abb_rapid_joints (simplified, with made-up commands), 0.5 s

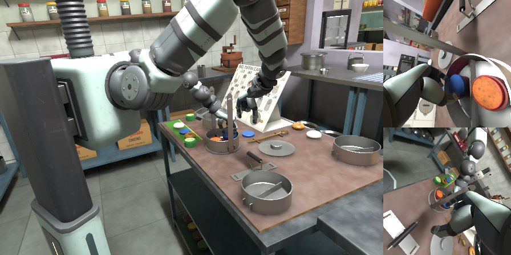R joints 164 43 -16 116 -5 -38 -96, 407 -307 977, 1 1 -100, 37 93 1, 38, tips 12 4 104, 13 73 105, 6 36 62, -8 34 55. L joints 97 -8 61 71 29 6 -83, 528 -166 852, 26 8 -96, -30 95 0, 19, tips 13 -17 104, 13 -61 105, 5 -37 62, -8 -34 56. Torso joints 720. Base. Camera -303 -647 1268, 72 59 -37, 60 -79 -9
T_ROB_R: MoveAbsJ [163.9,42.8,-16.0,116.1,-4.7,-37.5,-96.4], v10, fine, tool0;
T_ROB_R: g_MoveTo 37.6;
T_ROB_R: Set_thumb [12.3,4.5,104.3];
T_ROB_R: Set_index [12.9,73.2,105.2];
T_ROB_R: Set_middle [5.6,36.2,62.3];
T_ROB_R: Set_ring [-8.4,34.0,55.0];
T_ROB_L: MoveAbsJ [96.8,-8.4,61.0,71.5,28.8,5.6,-82.9], v10, fine, tool0;
T_ROB_L: g_MoveTo 19.2;
T_ROB_L: Set_thumb [12.7,-17.0,104.2];
T_ROB_L: Set_index [13.1,-60.8,105.3];
T_ROB_L: Set_middle [4.6,-36.8,62.4];
T_ROB_L: Set_ring [-8.3,-33.7,55.9];
Set_torso [719.8];
Set_base [0.0,0.0,0.0];

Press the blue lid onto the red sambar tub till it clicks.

T_ROB_R: MoveAbsJ [163.8,42.8,-16.0,116.0,-4.7,-37.5,-96.4], v10, fine, tool0;
T_ROB_R: g_MoveTo 37.8;
T_ROB_R: Set_thumb [12.3,4.6,104.3];
T_ROB_R: Set_index [13.0,73.3,105.2];
T_ROB_R: Set_middle [5.6,36.2,62.4];
T_ROB_R: Set_ring [-8.4,34.0,54.6];
T_ROB_L: MoveAbsJ [96.0,-8.6,60.3,70.8,28.1,5.6,-83.3], v10, fine, tool0;
T_ROB_L: g_MoveTo 19.5;
T_ROB_L: Set_thumb [12.6,-17.1,104.3];
T_ROB_L: Set_index [12.9,-61.2,106.0];
T_ROB_L: Set_middle [4.5,-36.8,62.5];
T_ROB_L: Set_ring [-8.3,-33.7,56.2];
Set_base [0.0,0.2,0.0];
